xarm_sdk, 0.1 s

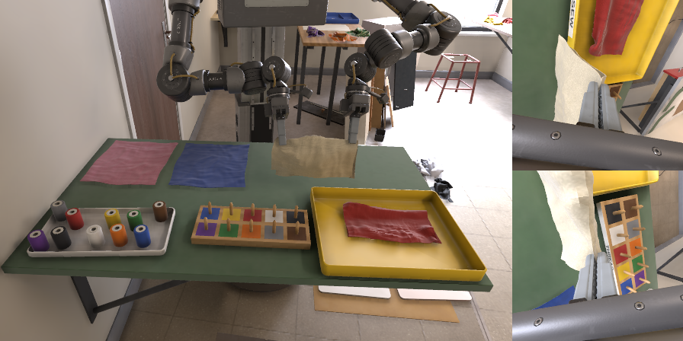R 464 -54 177, 56 -2 -83, 81 -21 55, 2. L 512 142 191, 52 -20 -83, 81 -20 55, 2. Base. Camera 1317 -308 664, -81 17 -55, 19 98 1
right.set_servo_cartesian([463.8, -53.7, 176.7, 146.3, -5.9, 79.6])
right.set_gripper_position(18)
left.set_servo_cartesian([512.1, 142.2, 190.6, 146.5, 3.4, 73.7])
left.set_gripper_position(16)
base.move(0.0, 0.0, 0.0)

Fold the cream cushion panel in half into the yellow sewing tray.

right.set_servo_cartesian([467.9, -52.0, 175.4, 146.4, -5.7, 79.6])
right.set_gripper_position(0)
left.set_servo_cartesian([516.5, 143.8, 188.5, 146.7, 3.6, 73.7])
left.set_gripper_position(6)
base.move(50.1, 0.8, 2.1)
